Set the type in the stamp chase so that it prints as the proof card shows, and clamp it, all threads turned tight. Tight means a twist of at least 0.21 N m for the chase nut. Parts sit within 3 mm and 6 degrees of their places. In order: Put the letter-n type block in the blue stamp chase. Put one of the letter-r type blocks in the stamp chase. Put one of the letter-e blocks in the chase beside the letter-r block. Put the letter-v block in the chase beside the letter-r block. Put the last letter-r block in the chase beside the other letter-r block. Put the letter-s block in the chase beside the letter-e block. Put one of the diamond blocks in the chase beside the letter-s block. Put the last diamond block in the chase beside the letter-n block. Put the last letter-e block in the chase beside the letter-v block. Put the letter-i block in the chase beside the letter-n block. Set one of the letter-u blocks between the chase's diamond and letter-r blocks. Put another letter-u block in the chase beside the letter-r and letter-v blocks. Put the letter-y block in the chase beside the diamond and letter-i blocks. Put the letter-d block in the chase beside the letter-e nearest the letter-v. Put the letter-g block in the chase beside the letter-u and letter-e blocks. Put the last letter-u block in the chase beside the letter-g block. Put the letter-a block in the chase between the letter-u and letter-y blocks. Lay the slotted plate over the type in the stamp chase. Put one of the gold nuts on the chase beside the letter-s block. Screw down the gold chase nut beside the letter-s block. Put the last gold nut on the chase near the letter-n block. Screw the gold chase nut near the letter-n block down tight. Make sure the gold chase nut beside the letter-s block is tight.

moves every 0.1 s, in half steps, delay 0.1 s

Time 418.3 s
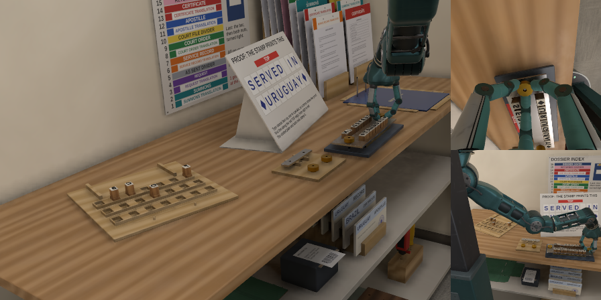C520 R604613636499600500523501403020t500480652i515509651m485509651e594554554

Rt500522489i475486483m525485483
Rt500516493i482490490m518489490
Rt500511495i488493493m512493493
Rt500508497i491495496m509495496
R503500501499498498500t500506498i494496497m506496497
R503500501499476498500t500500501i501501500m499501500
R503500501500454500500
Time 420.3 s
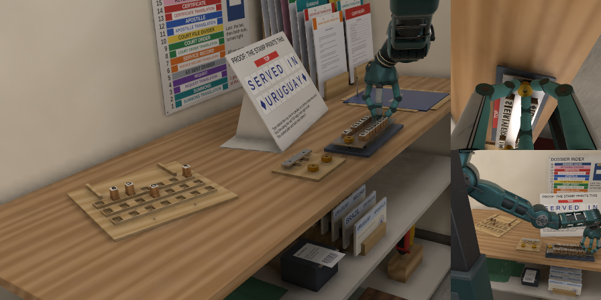C520 R604613636500600500561500421020t500481651i515509651m484509651e599547559

R499500498500548500500i472485480m529484479
R499500498500560500500i472485480m529484479
R500500500502560499500m528485481
R501500504501540497500i473485481m526486482
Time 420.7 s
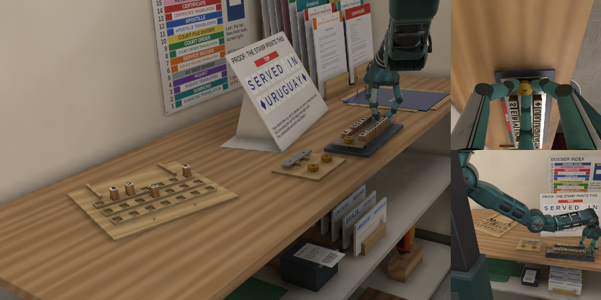C520 R604613636499600500533500406020t500479652i515509651m486508651e596552556

hold
hold
R502500506500504500500
hold
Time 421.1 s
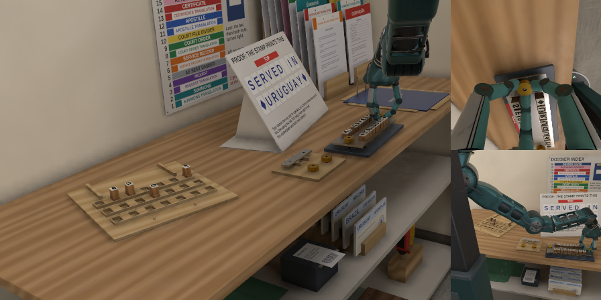C520 R604613636500600500522500403020t500479652i515509651m486508651e594554554

hold
R504500505500516500500
R504500505500530500500
R504500505500526500500
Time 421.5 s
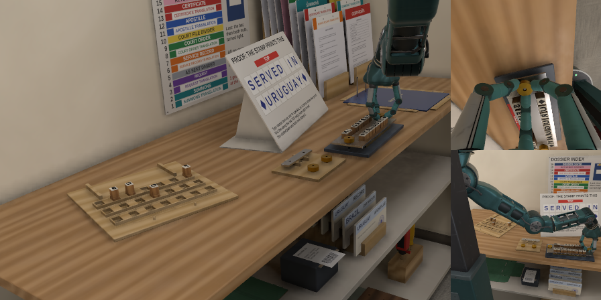C520 R604613636499600500513500401020t500480652i516509651m486508651e593555554

R503500503
hold
Ri471483480
R503500503501502497500t500519491i478487486m520489487
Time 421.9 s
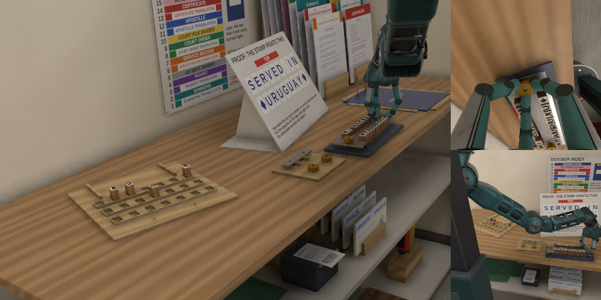C520 R604613636499600500509500400020t500480652i516509651m486508651e593555554

R503500503501496497500t500507497i492495496m507496496
R504500500499488498500t500499500i501500500m499500500
R504500500499482498500t500498500
R504500500500480500500t500498500i501501500m499500500
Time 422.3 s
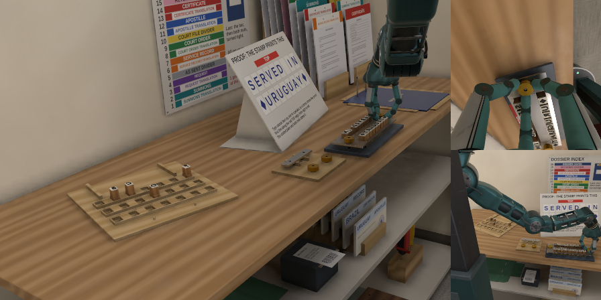C520 R604613636500600500517500401024t500478652i518510652m484509652e594554554

R503500501500484500500t500498500i502501500m499500500
R503500501500490500500t500497500i503502500m498501499
R503500501500492500500t500497500i502501500
R501500502500488500500
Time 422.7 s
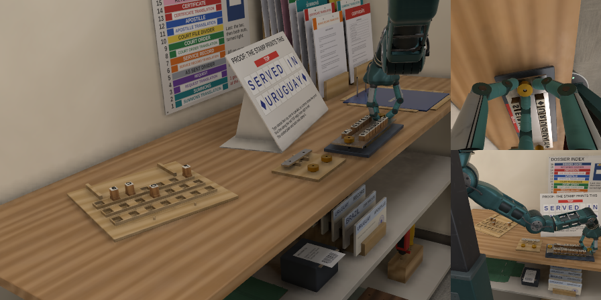C520 R604613636500600500526500403030t500475652i520512652m481511651e595553555

R500498500500484500500
R500496500500482500500
R500492500t500501500
R500486500500496500500i501500500
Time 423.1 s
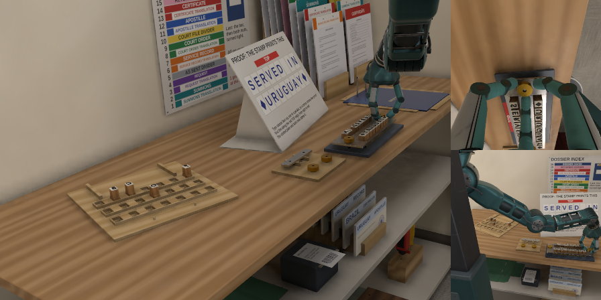C520 R604612636500600500536500407031t500474652i520512652m481511651e596552555

R500476500m498501501
R499468498t500499500i502501500m497502501
R500456496i502501501
R500446487t500499501m498501501
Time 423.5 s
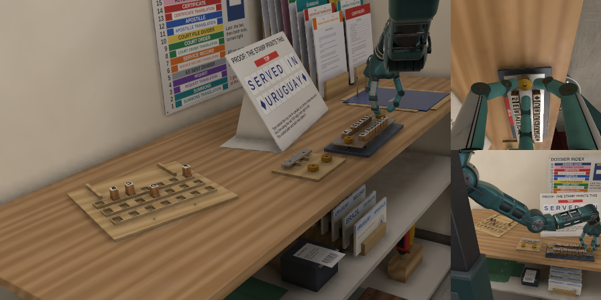C520 R604606636500600500536500407033t500474652i521512652m479512652e596552555

R503428469m498501501
R505418451
R508420446i501500500
R506432449
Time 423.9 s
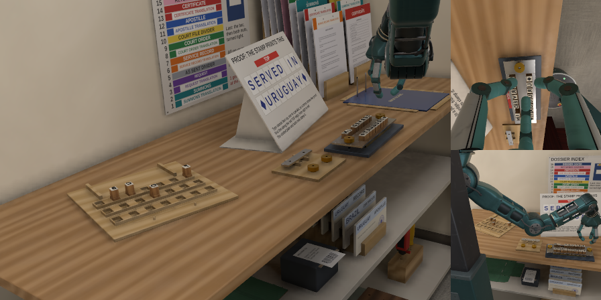C520 R605590628500600501536501407036t500474653i522513652m477513653e596557551

R506454459
R504478471
R503492484
R502498493
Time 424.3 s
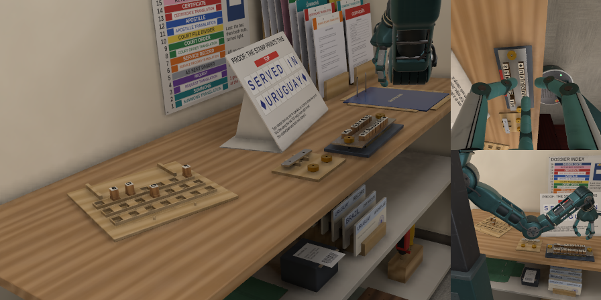C520 R606583621500600501536501407036t500474653i523513652m477513653e597558550

hold
hold
hold
hold
